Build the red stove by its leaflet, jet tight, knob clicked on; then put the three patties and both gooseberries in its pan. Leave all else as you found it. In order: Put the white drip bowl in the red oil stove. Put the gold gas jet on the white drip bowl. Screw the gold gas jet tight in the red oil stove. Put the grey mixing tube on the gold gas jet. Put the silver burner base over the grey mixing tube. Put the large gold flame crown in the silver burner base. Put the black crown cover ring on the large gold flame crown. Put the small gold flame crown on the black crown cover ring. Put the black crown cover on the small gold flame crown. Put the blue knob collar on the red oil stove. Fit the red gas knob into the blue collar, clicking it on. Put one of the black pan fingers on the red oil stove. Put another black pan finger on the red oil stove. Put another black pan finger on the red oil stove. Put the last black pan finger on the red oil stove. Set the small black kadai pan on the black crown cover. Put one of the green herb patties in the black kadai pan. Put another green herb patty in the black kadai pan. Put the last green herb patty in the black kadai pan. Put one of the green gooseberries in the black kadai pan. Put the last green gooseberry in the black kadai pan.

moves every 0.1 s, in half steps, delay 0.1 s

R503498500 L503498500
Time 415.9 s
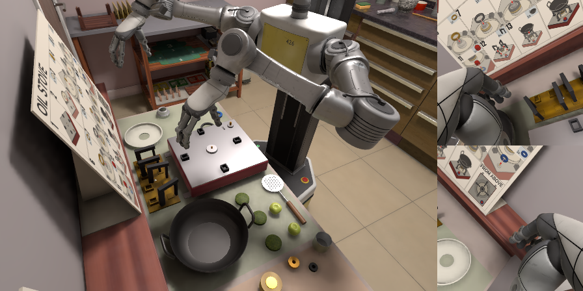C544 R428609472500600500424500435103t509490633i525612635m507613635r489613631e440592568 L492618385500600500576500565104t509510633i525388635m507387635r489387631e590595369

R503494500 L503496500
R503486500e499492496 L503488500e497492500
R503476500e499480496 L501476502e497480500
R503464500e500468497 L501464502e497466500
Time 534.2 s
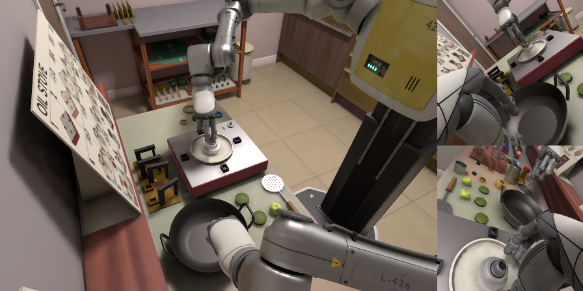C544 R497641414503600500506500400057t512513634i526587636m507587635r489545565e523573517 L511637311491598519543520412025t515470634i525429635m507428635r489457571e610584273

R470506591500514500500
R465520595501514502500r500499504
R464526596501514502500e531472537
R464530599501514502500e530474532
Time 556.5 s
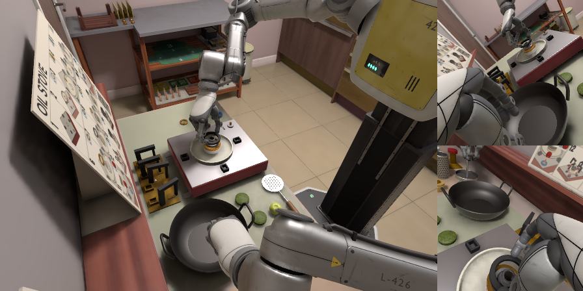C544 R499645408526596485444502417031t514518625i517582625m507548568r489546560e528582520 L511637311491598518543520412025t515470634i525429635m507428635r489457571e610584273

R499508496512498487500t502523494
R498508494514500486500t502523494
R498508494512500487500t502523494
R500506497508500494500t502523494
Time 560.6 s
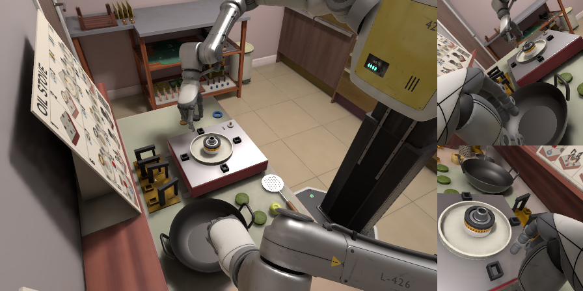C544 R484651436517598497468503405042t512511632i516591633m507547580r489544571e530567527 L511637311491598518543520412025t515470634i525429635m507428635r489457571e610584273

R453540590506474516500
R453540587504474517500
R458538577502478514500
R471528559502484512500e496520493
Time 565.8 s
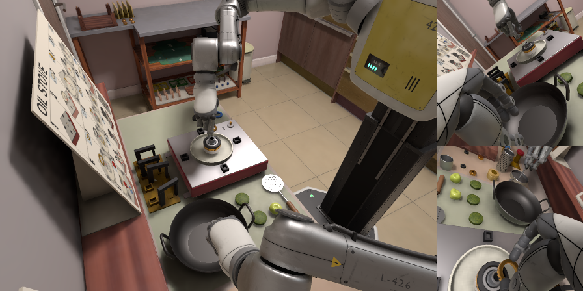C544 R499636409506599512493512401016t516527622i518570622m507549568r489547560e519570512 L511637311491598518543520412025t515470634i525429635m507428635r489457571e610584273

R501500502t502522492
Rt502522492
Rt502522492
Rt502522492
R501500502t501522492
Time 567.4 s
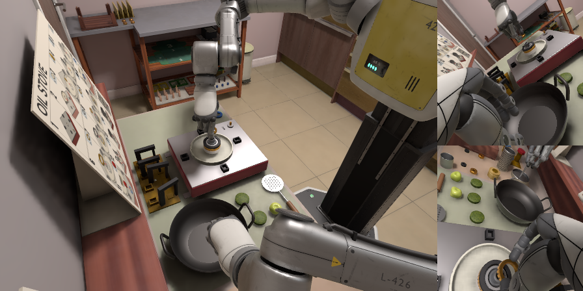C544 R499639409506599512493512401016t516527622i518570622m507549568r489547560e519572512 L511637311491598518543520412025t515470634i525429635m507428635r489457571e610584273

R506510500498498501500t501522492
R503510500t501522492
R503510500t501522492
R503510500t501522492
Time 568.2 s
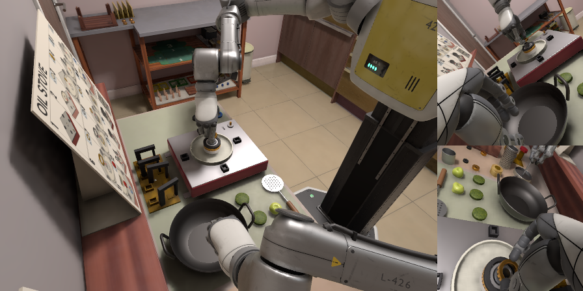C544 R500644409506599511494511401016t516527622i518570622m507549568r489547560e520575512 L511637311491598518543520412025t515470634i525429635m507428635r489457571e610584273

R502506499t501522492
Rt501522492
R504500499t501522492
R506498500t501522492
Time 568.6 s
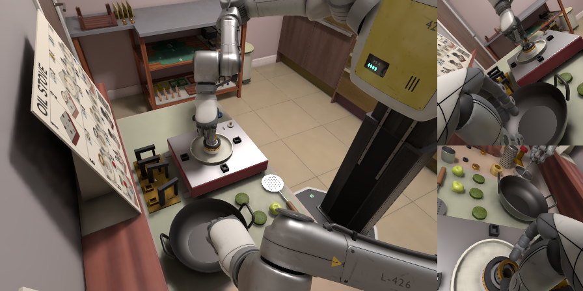C544 R499646409505599510494511401016t516527622i518570622m507549568r489547560e520576512 L511637311491598518543520412025t515470634i525429635m507428635r489457571e610584273

R505500503t501522492
R502500506t501522492
Rt501522492
R498498501t501522492
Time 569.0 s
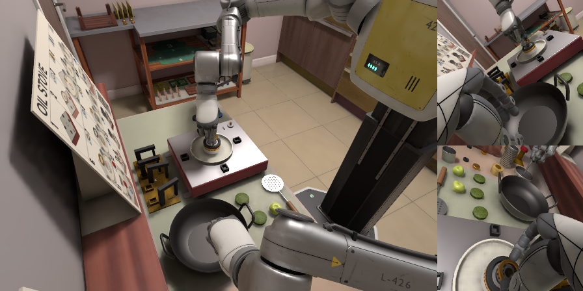C544 R500646409505599510494511401016t516527622i518570622m507549568r489547560e520576512 L511637311491598518543520412025t515470634i525429635m507428635r489457571e610584273

R499498498t501522492
R500500497t501522492
Rt501522492
R503502500t501522492
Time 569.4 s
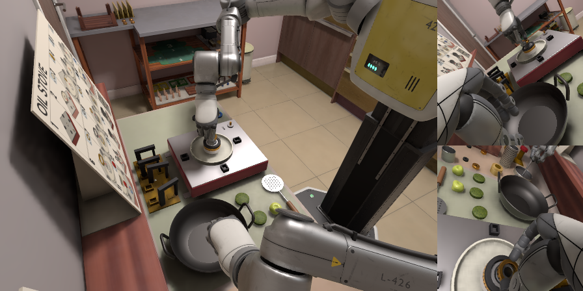C544 R499646409505599510494511401016t516527622i518570622m507549568r489547560e520576512 L511637311491598518543520412025t515470634i525429635m507428635r489457571e610584273

R504506502t501522492
R504510502t501522492
R503512500t501522492
R500496500t501522492
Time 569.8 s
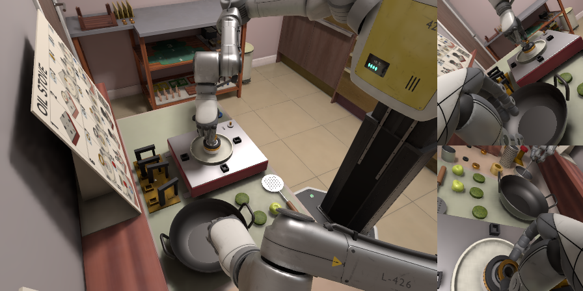C544 R500647409505599510494510401015t516527622i518569621m507549568r489547560e520577512 L511637311491598518543520412025t515470634i525429635m507428635r489457571e610584273

R501492502t501523491i502486495
Rt501523491
Rt501523491
R503496500t501523491
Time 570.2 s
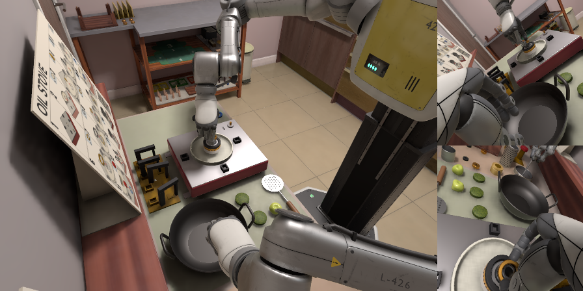C544 R499647409505599510494511401015t516527623i519567620m507549568r489547560e520576512 L511637311491598518543520412025t515470634i525429635m507428635r489457571e610584273

Rt501523491
R503498500t501523491
R503500500t501523491i502486496
R504502499500502500500t501523491
R503502500t502523490
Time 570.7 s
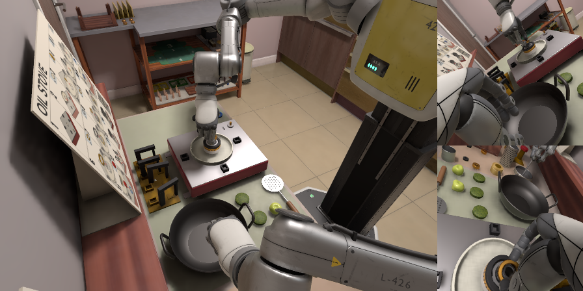C544 R500647409505599510494511401015t516527623i519568620m507549568r489547560e520576512 L511637311491598518543520412025t515470634i525429635m507428635r489457571e610584273

R503504500t502523490i503485494
Rt502523491
R502504499t502523491
Rt502523491
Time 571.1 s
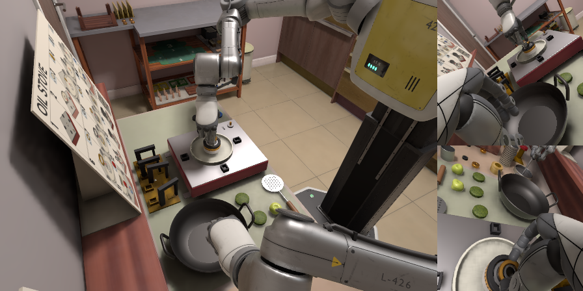C544 R500648409506599510493511401015t516527623i519569622m507549568r489547560e520577512 L511637311491598518543520412025t515470634i525429635m507428635r489457571e610584273

R503502500t502523491
R503504500t502523491
R503506500t502523491
R503508500t502523491
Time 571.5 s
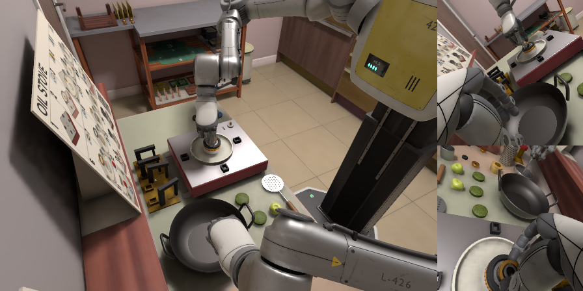C544 R500648409505599510493511401015t516527623i520568621m507549568r489547560e520578511 L511637311491598518543520412025t515470634i525429635m507428635r489457571e610584273

R503498500t502523491
Rt502523491i501486495
Rt502523491
Rt502523491
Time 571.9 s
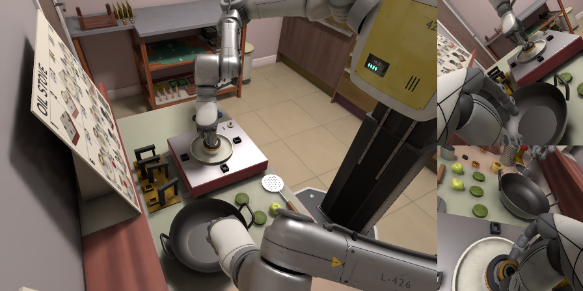C544 R500648408505599510493511401015t516527623i519568621m507549568r489547560e520578511 L511637311491598518543520412025t515470634i525429635m507428635r489457571e610584273

Rt502523491
Rt502523491
R501498502t501513496i501491497
Rt500501500i500499500
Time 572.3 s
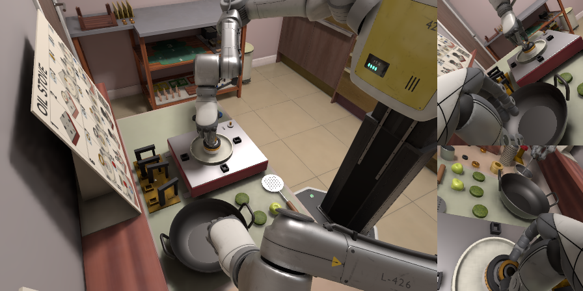C544 R500648409505599510493511401015t516527623i518569621m507549568r489547560e520578512 L511637311491598518543520412025t515470634i525429635m507428635r489457571e610584273

Rt500499500i500501500
hold
Rt500499500i500501500
Rt500498500i500501500
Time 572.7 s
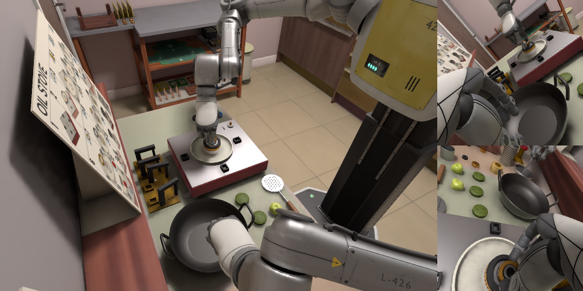C544 R500648409505599510493511401017t516526623i518570622m507549568r489547560e520578512 L511637311491598518543520412025t515470634i525429635m507428635r489457571e610584273

R501494502t499495500i499504500
R503486503t499495500i498509501m500499505r500498505
R499476514500500503500i499509501m500498508r500497507
R492468533t500499499m500498508r500497507
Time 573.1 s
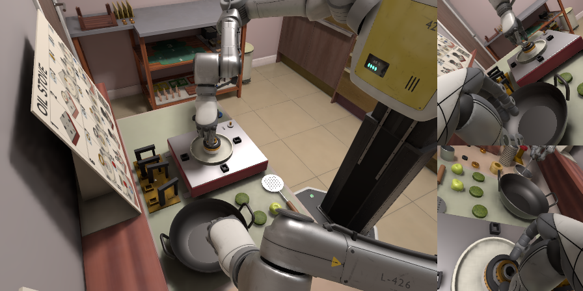C544 R500647409505599510493511401023t515522623i517575622m507548569r489546561e520577512 L511637311491598518543520412025t515470634i525429635m507428635r489457571e610584273

R484474558497500503500i500502501m500500506r500499506
R476492580496500501500m500500505
R472514594496500501500r500500503
R469528600494500502500m500500502
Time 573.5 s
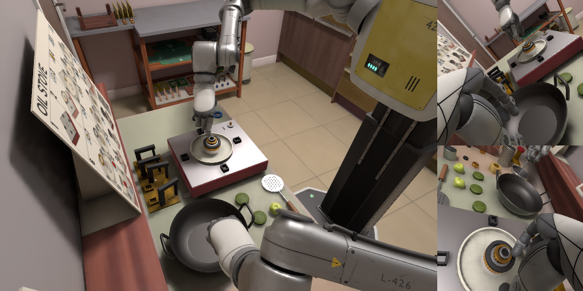C544 R496643420503600509493509401026t515521622i517581623m507547578r489544570e525569521 L511637311491598519543520412025t515470634i525429635m507428635r489457571e610584273

R469536600494500502500
R471538598
R471538598497500503500
R469538600497500503500
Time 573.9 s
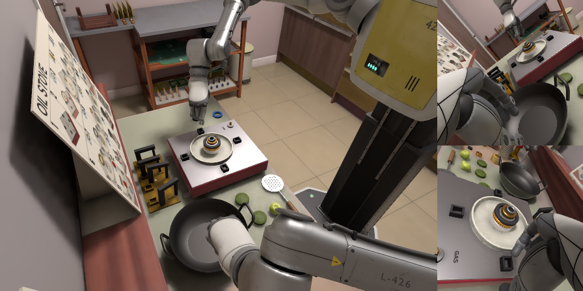C544 R490650441502600505493505400026t515521622i517580624m507547580r489544571e533563530 L511637311491598518543520412025t515470634i525429635m507428635r489457571e610584273

R469538600497500503500
R471536598497500503500
R474532587497498503500
R482522562497498503500
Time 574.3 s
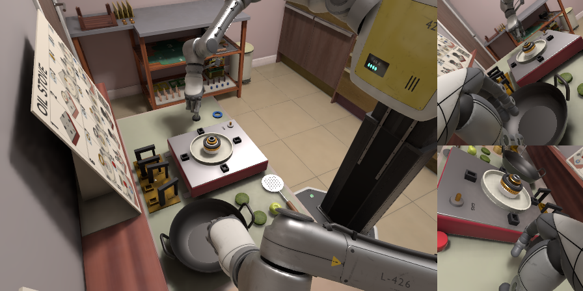C544 R483658462500600501493501400026t515521622i517580624m507547580r489544571e538561535 L511637311491598518543520412025t515470634i525429635m507428635r489457571e610584273

R491512536
R497504515
hold
hold
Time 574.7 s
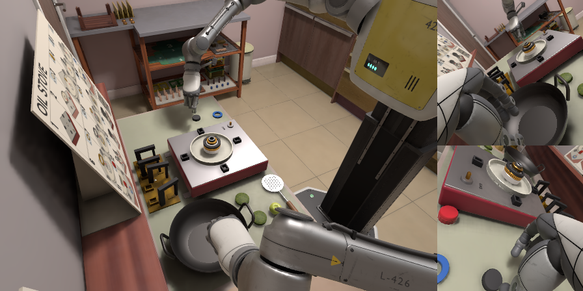C544 R480662472499600499493499400026t515521622i517580624m507547580r489544571e540563537 L511637311491598518543520412025t515470634i525429635m507428635r489457571e610584273

hold
hold
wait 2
R503496497
hold
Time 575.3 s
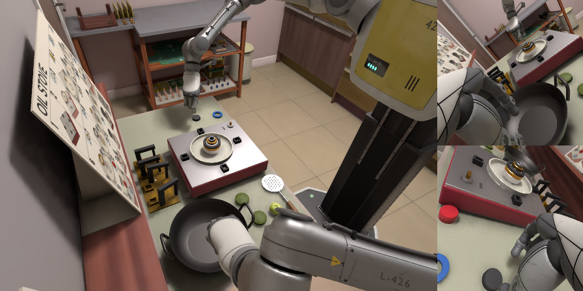C544 R480662472499600500494500400026t515521622i517580624m507547580r489544571e540563537 L511637311491598518543520412025t515470634i525429635m507428635r489457571e610584273

hold
R503498500
R503500500
R506516500e495514494
R508536501499502498500e491526489
R506548500
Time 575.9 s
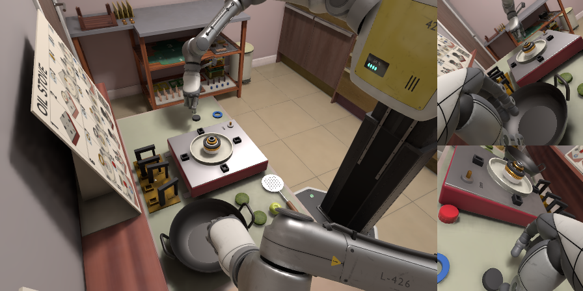C544 R480663472499600500494500400026t515521622i517580624m507547580r489544571e540564536 L511637311491598518543520412025t515470634i525429635m507428635r489457571e610584273

R503550500
R504538499
R504524499
R503508500
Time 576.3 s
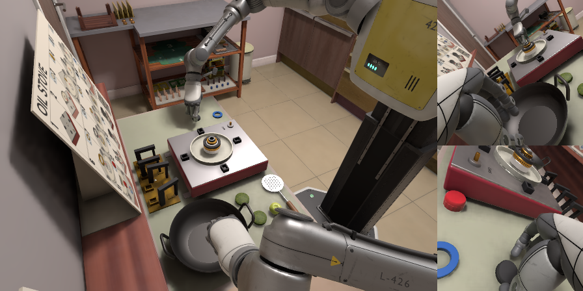C544 R481674472500600499493499400026t515521622i517580624m507547580r489544571e539571534 L511637311491598518543520412025t515470634i525429635m507428635r489457571e610584273

hold
hold
R502498499t500503500i500497500
Rt500504500i500495500
Rt501504500
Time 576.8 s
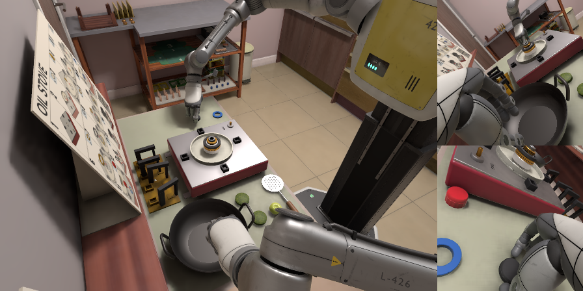C544 R481675472500600499493499400025t515522622i517580624m507547580r489544571e539572534 L511637311491598518543520412025t515470634i525429635m507428635r489457571e610584273

Rt501504500i501495500
Rt501504500i501495500
Rt501504500i501495500
Ri500496499
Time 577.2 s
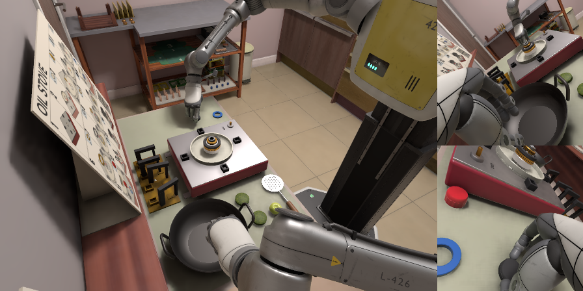C544 R481675472500600499493499400018t516526622i518574624m507547580r489544571e539572534 L511637311491598518543520412025t515470634i525429635m507428635r489457571e610584273

Rt501511497i502488495m500500497r500500498
Rt501520494i503480490r500500497
Rt502522493i504479490m500500496r500500497
Rt502524492i504479490m500500497r500500497
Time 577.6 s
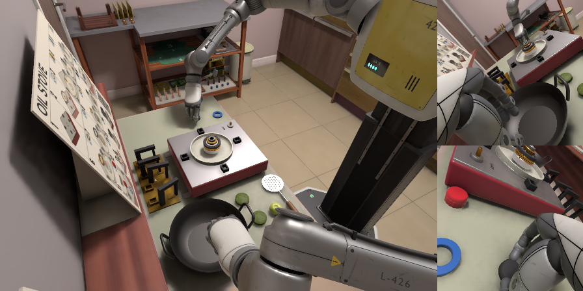C544 R481675472500600499493499400015t516528622i518572623m507547577r489544569e539572534 L511637311491598518543520412025t515470634i525429635m507428635r489457571e610584273

Rt502522493i504480491m500500497r500500497
Rt501516496i502485495m500500497r500500497
Rt501512497i501489497m500500497r500500497
Rt501514496i501487495m500500497r500501497
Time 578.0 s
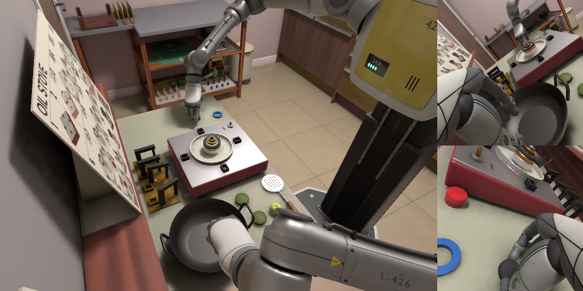C544 R481675472500600499493499400015t516528622i518572623m507547573r489544565e539572534 L511637311491598518543520412025t515470634i525429635m507428635r489457571e610584273

R503498500t502518494i503484493m500500497r500501497
R503494500t502520493i504481492m500500497r500501497
R502488499t502521493m500501497r500501498
R502482499t501516495i501485494r500501498
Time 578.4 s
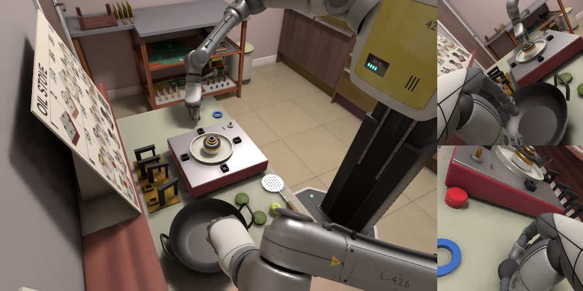C544 R481674472500600499493499400015t516528622i519572623m507547570r489545561e539572534 L511637311491598518543520412025t515470634i525429635m507428635r489457571e610584273

R502474499t501510497i500491496m500501498r500501499
R503464500t501510497m500501499r500501499
R505462493t501510497i501490496
R509468479t501510497
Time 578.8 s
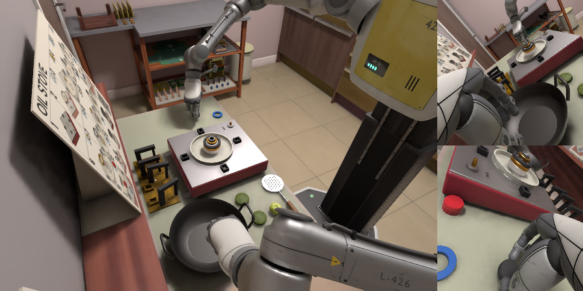C544 R481669472500600499493499400016t516528622i518572624m507549567r489546560e540568535 L511637311491598518543520412025t515470634i525429635m507428635r489457571e610584273

R514470461t501513496i501488495
R523464438t502515495i503486494
R528454421t502518494i503484493e480476486
R528450416t502520493i503482492e476480481
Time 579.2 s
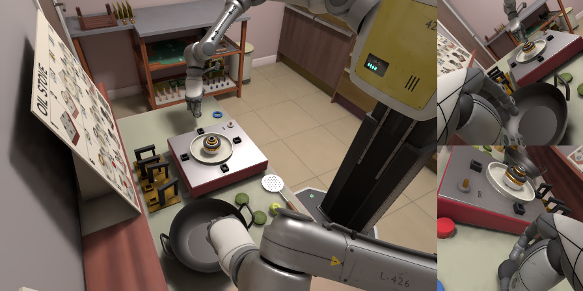C544 R485661459500600500493500400016t516528622i518572624m507549567r489546560e538563535 L511637311491598518543520412025t515470634i525429635m507428635r489457571e610584273

R528450413t502522492i503479490e480494483
R531452413t503523492i504478490
R533454412t502523492
R530454409t502523492
